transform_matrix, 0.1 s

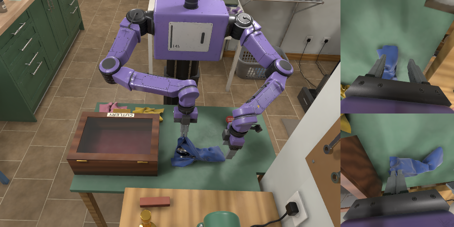R 509 -24 116, 21 0 -98, 1 100 0, 5. L 579 160 98, 0 -8 -100, 100 -1 0, 60. Base. Camera 1150 -117 931, -68 3 -73, 0 100 4
right matrix: -0.979 0.008 0.206 0.509 0.008 1.000 0.000 -0.024 -0.206 0.002 -0.979 0.116; gripper: 0.005
left matrix: 0.009 1.000 0.002 0.579 0.997 -0.008 -0.083 0.160 -0.083 0.003 -0.997 0.098; gripper: 0.060
base: 0.000 0.000 0.000

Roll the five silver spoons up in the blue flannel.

right matrix: -0.979 0.008 0.205 0.502 0.008 1.000 -0.001 -0.022 -0.205 0.000 -0.979 0.117; gripper: 0.004
left matrix: 0.009 1.000 0.002 0.579 0.997 -0.008 -0.083 0.160 -0.083 0.003 -0.997 0.097
base: 0.000 0.000 0.001
